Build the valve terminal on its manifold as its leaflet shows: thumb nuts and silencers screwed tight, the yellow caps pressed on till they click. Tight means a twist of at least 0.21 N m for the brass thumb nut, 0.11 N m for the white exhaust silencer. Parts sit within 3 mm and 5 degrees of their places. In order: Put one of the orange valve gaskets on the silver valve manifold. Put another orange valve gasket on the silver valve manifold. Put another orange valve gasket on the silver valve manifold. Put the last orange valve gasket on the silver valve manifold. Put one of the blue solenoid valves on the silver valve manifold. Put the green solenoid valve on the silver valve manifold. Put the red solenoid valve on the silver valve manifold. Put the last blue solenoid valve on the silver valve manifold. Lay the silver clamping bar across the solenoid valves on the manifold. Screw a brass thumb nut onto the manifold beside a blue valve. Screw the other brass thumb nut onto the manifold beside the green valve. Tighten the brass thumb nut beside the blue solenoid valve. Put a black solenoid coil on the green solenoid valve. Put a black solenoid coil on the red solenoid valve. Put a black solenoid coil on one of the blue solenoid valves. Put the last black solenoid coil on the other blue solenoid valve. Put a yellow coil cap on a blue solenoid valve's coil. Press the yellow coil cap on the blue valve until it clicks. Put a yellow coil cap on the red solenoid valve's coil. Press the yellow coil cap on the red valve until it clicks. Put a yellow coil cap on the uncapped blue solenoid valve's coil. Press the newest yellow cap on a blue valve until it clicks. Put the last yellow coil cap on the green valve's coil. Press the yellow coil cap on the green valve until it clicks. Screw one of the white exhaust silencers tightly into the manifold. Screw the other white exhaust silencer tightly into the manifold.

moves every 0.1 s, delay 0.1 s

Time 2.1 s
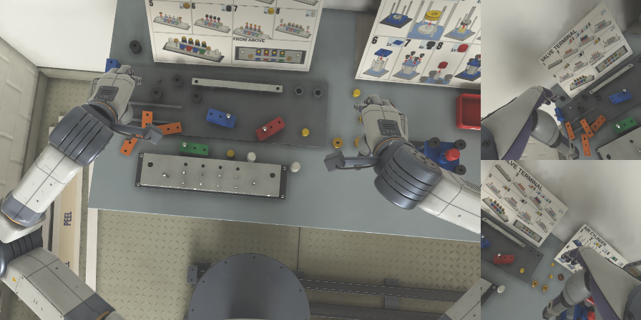C581 R556699287500600500509500600096t515488623i521606624m504606625r487607622l472604602e627678231 L444704303500600500491500400096t515512623i521394624m504394625r487393622l472396602e388702235

hold
R500498500 L500498500
R500492500e500492500 L500492500e500492500
R500484500e500484500 L500484500e500484500
R500476500e500477500 L500476500e500477500
R500471499e499474500 L500471499e501474502
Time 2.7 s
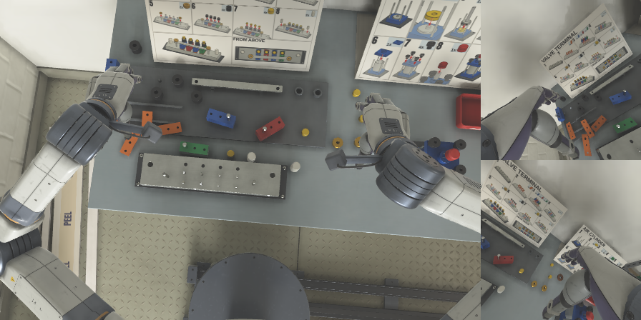C581 R556696287500600500509500600096t515488623i521606624m504606625r487607622l472604602e627675231 L444701303500600500491500400096t515512623i521394624m504394625r487393622l472396602e388700236

R500474500e499476500 L500474500e501477502
R500478500e500479500 L500479500e501480501
R500479501e500479500 L500479501e500480500
R500480500e500479500 L500479500e500479500
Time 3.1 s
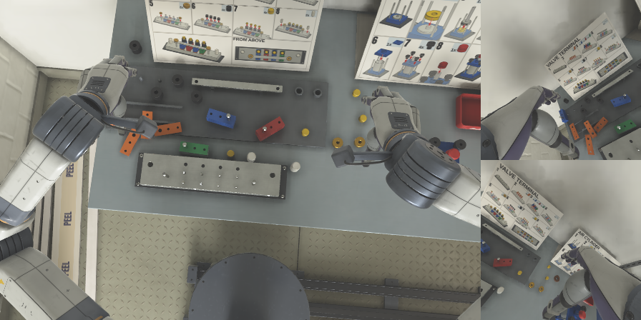C581 R556686287500600500509500600096t515488623i521606624m504606625r487607622l472604602e627666231 L444692303500600500491500400096t515512623i521394624m504394625r487393622l472396602e388691236

R500480500e500480500 L500480500e500479500
R500481499e500481500 L500481500e500480499
R500479500e500479500 L500479500e500478499
R500479500e500478500 L500479500e499478499
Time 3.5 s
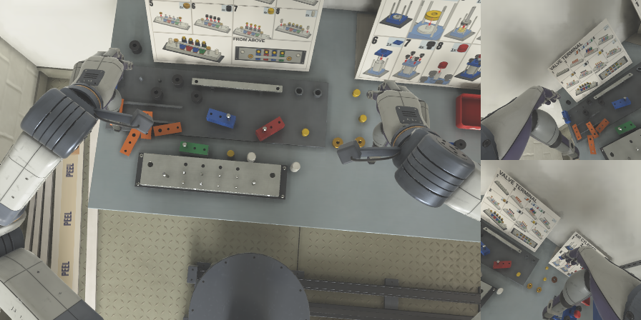C581 R556678287500600500509500600096t515488623i521606624m504606625r487607622l472604602e627658232 L444684303500600500491500400096t515512623i521394624m504394625r487393622l472396602e388683236

R500482500e501480500 L500482500e499480498
R500490500e501486500 L500490500e498486498
hold
hold
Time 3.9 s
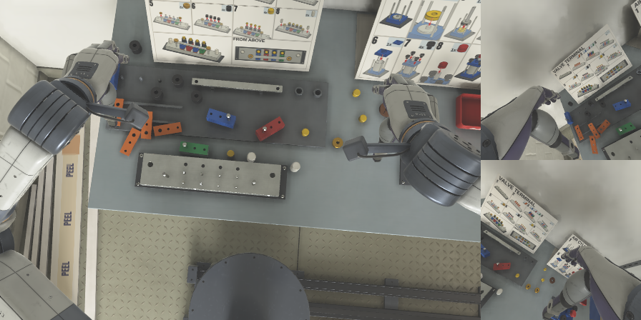C581 R556671287500600500509500600096t515488623i521606624m504606625r487607622l472604602e627650231 L444677303500600500491500400096t515512623i521394624m504394625r487393622l472396602e388675236

hold
R500499500
hold
hold
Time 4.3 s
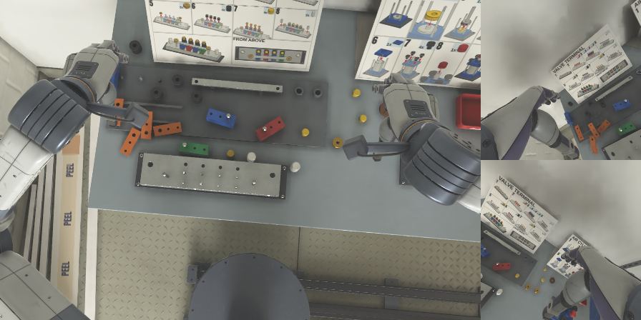C581 R556672287500600500509500600096t515488623i521606624m504606625r487607622l472604602e627650231 L444677303500600500491500400096t515512623i521394624m504394625r487393622l472396602e388675235

R498501499500500501500
R495503499499500504500
R490506497497501507500e500501500
R485509495495501511500e501501499
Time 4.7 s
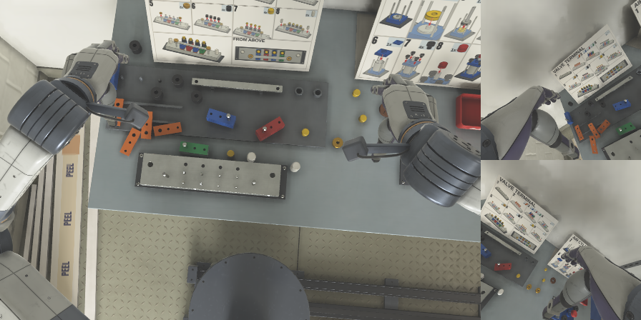C581 R555672287498600500509500600096t515488623i521606624m504606625r487607622l472604602e627651231 L444677303500600500491500400096t515512623i521394624m504394625r487393622l472396602e388675235

R480512492494502515500e503501497
R475514489492503519500e504502496
R471514486490505522500e504503496
R467513483486507526500e504503496
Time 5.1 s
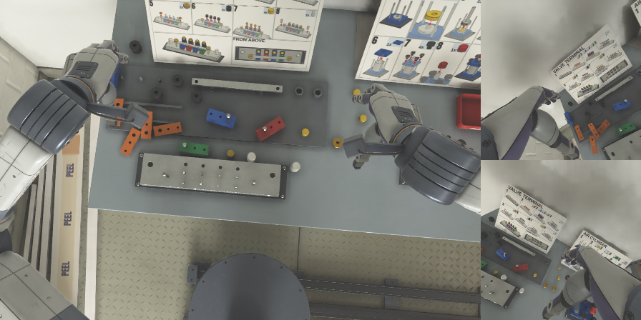C581 R548676284480598492511510599096t515488623i521606624m504606625r487607622l472604602e628651231 L444677303500600500491500400096t515512623i521394624m504394625r487393622l472396602e388675235

R463512481483509530500e505504495
R461508478479511533500e506505494
R461504476475514535500e506508494
R462499476470518536500e507506493
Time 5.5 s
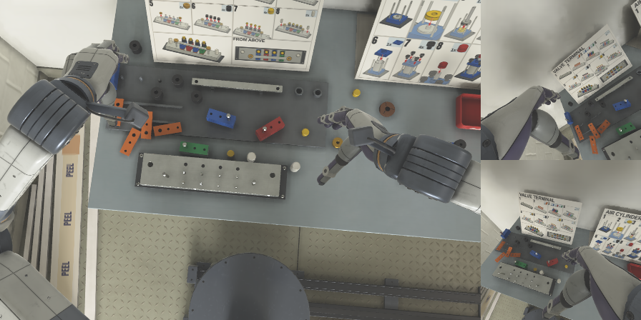C581 R532680276444580477513536592096t515488623i521606624m504606625r487607622l472604602e630653229 L444677303500600500491500400096t515512623i521394624m504394625r487393622l472396602e388675235

R464494478465521538500e506507493
R467488483460524539500e507505492
R473483490455527539500e507507492
R479479498450530540500e508508491
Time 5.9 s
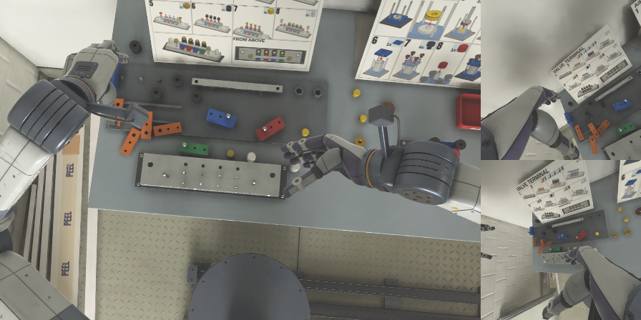C581 R517677267409531472506577564096t515488623i521606624m504606625r487607622l472604602e632655226 L444677303500600500491500400096t515512623i521394624m504394625r487393622l472396602e388675235

R487478507445531540500e507507491
R495475517442532541500e507507491
R502473527442532541500e505504493
R509472535441532542500
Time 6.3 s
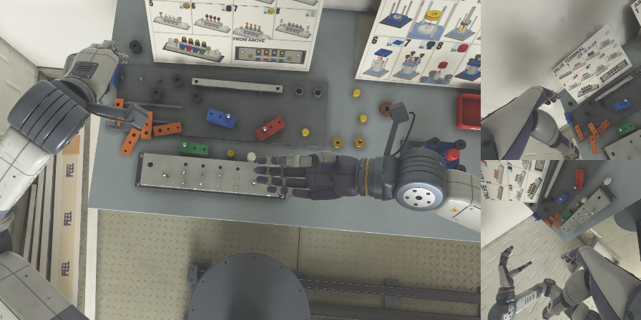C581 R510666270405472512472596502096t515488623i521606624m504606625r487607622l472604602e635657223 L444677303500600500491500400096t515512623i521394624m504394625r487393622l472396602e388675235

R516475541440531543500
R523481544439531544500
R528491543441530544500
R533502540442530544500
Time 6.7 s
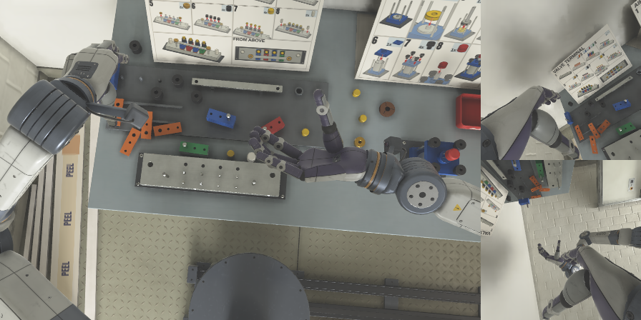C581 R517656287444465575420548463096t515488623i521606624m504606625r487607622l472604602e636658222 L444677303500600500491500400096t515512623i521394624m504394625r487393622l472396602e388675236

R536515535443531543500e499502501
R537525528446531541500e500498500
R536534520449531539500e499500501
R535541511451532537500e500501500
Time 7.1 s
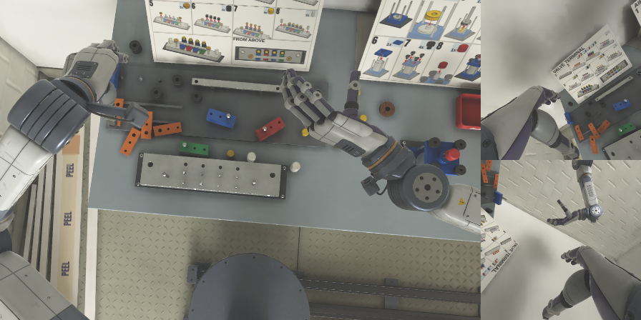C581 R532662302488516598403475492096t515488623i521606624m504606625r487607622l472604602e636658222 L444677303500600500491500400096t515512623i521394624m504394625r487393622l472396602e388674235

R533542502455533533500e500502501
R531544494458533530500e499501501
R527542487462532526500e498500502
R525540481465531522500e500499500
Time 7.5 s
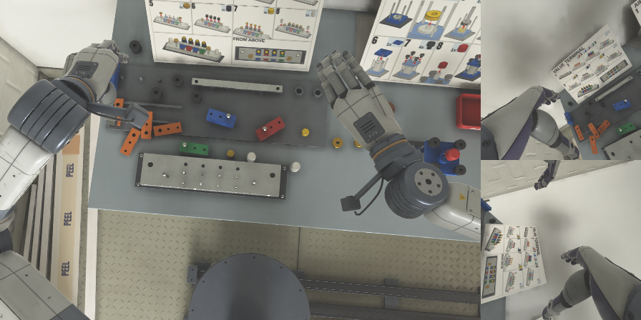C581 R545680304506570571432450554096t515488623i521606624m504606625r487607622l472604602e636659222 L444677303500600500491500400096t515512623i521394624m504394625r487393622l472396602e388675235

R522535478468529517500e498499502
R519531476472527514500e499498501
R516526476475525511500e499499502
R514522476479522508500e498500502
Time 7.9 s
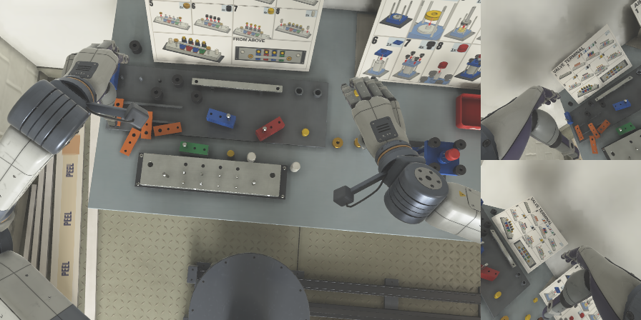C581 R554695294505595532473470592096t515488623i521606624m504606625r487607622l472604602e636659222 L444677303500600500491500400096t515512623i521394624m504394625r487393622l472396602e388675235

R512517478483519505500
R510514481486516503500
R507510485489512502500
R505507489492508502500
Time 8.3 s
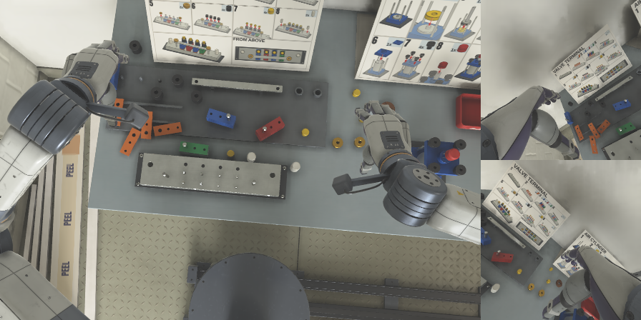C581 R559703284501600508501492600096t515488623i521606624m504606625r487607622l472604602e636660222 L444677303500600500491500400096t515512623i521394624m504394625r487393622l472396602e388675235

R503504493495505501500
hold
hold
hold
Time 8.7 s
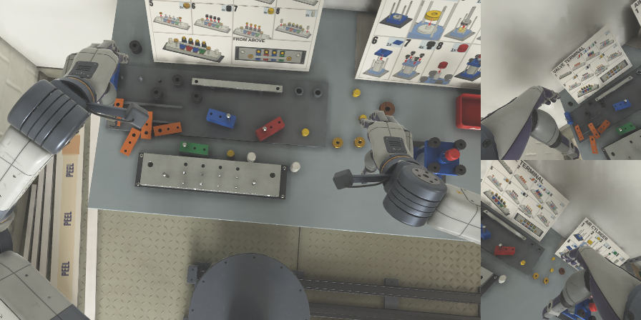C581 R561705281500600500509500600096t515488623i521606624m504606625r487607622l472604602e636660223 L444677303500600500491500400096t515512623i521394624m504394625r487393622l472396602e388675235

hold
Lr500502500
Li501500500m501500500r500520501l501508504
Li502500500r501552487l503537506
Lm502500500r502563458l507561486
Li502500500r502544447l506555457
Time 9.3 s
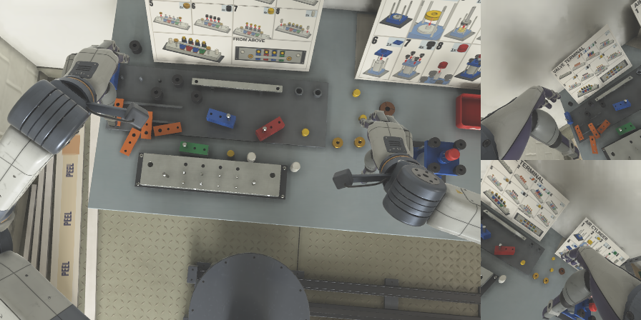C581 R561705281500600500509500600096t515488623i521606624m504606625r487607622l472604602e635660223 L444677303500600500491500400096t515512623i522395624m505394625r488416622l473407607e388675235

Lr502516459l505528452
Lr501502485l501504471
Ll500499491
Lt500495501i500507501m500506500r500499497l500500497
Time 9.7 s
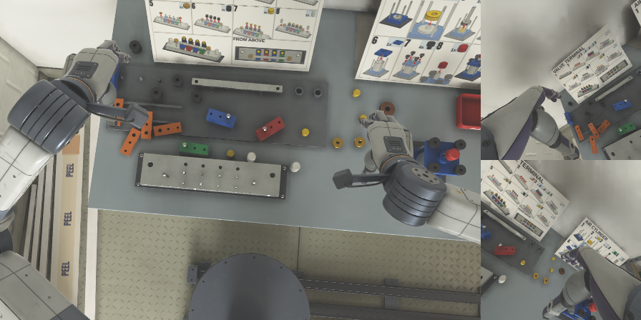C581 R561705281500600500509500600096t515488623i521606624m504606625r487607622l472604602e635660223 L444677303500600500491500400096t515512623i524395624m506394625r490460569l479461562e388675235

L498500501500503500500t500488501i500515501m500512500
L496502502500507500500t500488501i500514501m500512500r500499497l500500499
L490514505500515500500t500487500i500511500m500512500
L486528508500524500500t500488500i500511500m500512500
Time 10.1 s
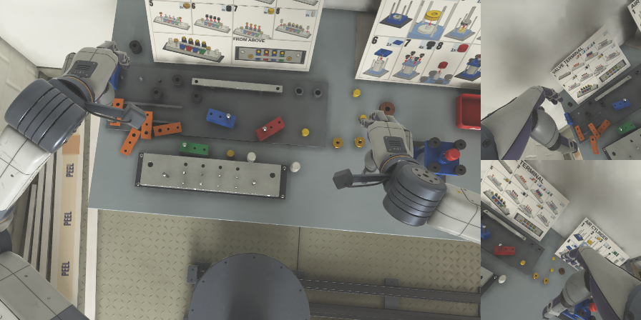C581 R561705281500600500509500600096t515488623i521606624m504606625r487607622l472604602e635660223 L443677303500600500487500401081t515502624i524408626m506404625r490460566l479461559e387675235

L482541510500531500500t500487500i500511500m500512500
L480547511500535499500t500487500i500511500m500512500
L478551512500536499500t500489500i500511500m500512500
L478552512501536500500t500490500i500505500m500510500
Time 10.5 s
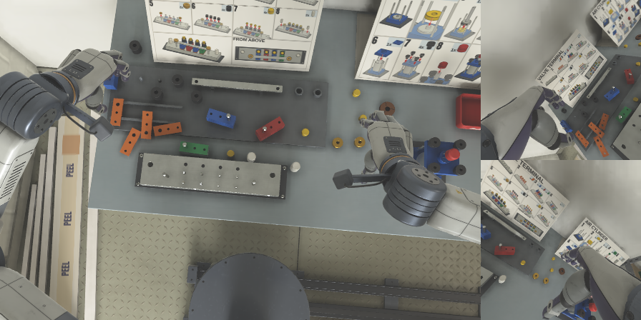C581 R561705281500600500509500600096t515488623i521606624m504606625r487607622l472604602e635660223 L437691307500600499451499413053t515487624i524421626m506418625r490460566l479461559e383679227

L479552512501537500500t500498500i500505500m500505500
L479553512501538500500t500498500m500503500
L479552513500537500500
L479552512500536500500t500492499i499505499m500505499r500500498l500500499
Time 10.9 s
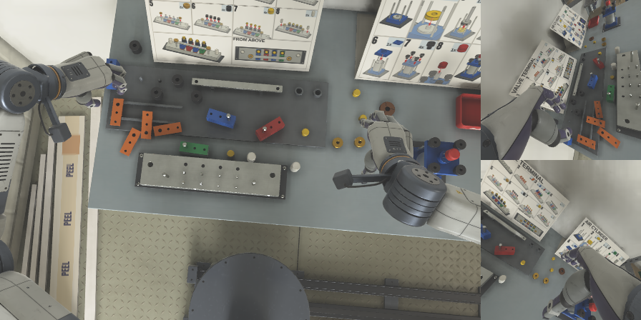C581 R561705281500600500509500600096t515488623i521606624m504606625r487607622l472604602e635660223 L429710311500600500416500446038t515480624i524428626m506427625r490460566l479461559e385686227

L481552511500535500500t500497500i500502500m500502500r500500499l500499500
L482554510501532501500t500499500i500499500m500499500r500500501l500500501
L486553508501526501500r500500501l500500501
L489552506501519501500
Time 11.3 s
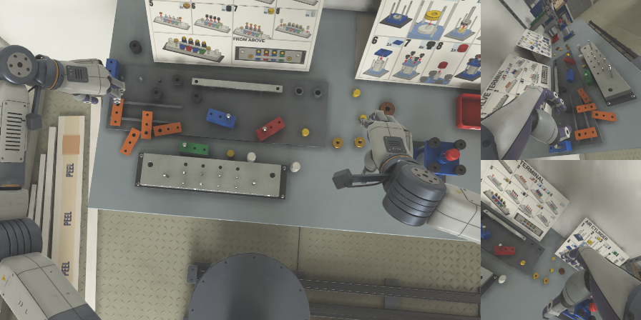C581 R561705281500600500509500600096t515488623i521606624m504606625r487607622l472604602e635660223 L421731315501600499401501488031t515476624i524431625m506430625r490460565l479461559e394692237

L493549504500512501500
L496545502500507501500
L498536501500504501500
L499526500
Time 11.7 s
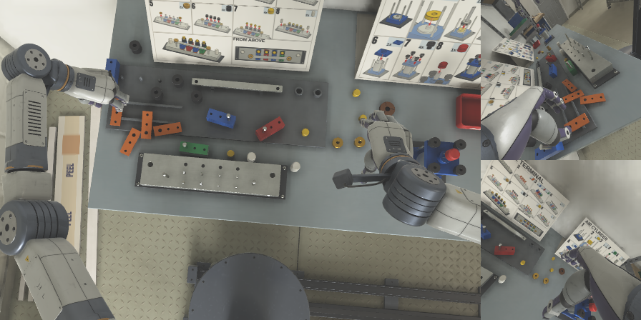C581 R561705281500600500509500600096t515488623i521606624m504606625r487607622l472604602e635660223 L418750317500600499400501508034t515477624i524429626m506428625r490460566l478461560e404695244

L500514500
hold
hold
hold
